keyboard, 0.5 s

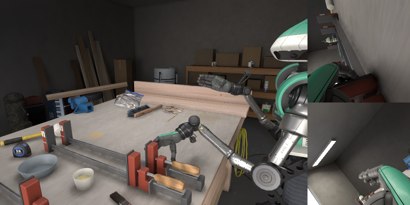R 280 175 998, -73 -6 -68, -62 -36 70, 96, tips 15 -12 123, 21 106 124, 4 106 125, -13 107 122, -28 104 102. L 19 459 740, -35 57 -74, 89 -5 -46, 92, tips 18 11 123, 19 -97 125, 2 -97 125, -13 -97 122, -27 -107 100. Camera 510, 0 27 96, 100 2 0

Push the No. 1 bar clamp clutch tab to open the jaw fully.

R> s1 L> d5 s3 x15 thumb -1 5 1 index 0 -2 0 middle 1 -1 1 ring 1 1 0 little -1 -1 0
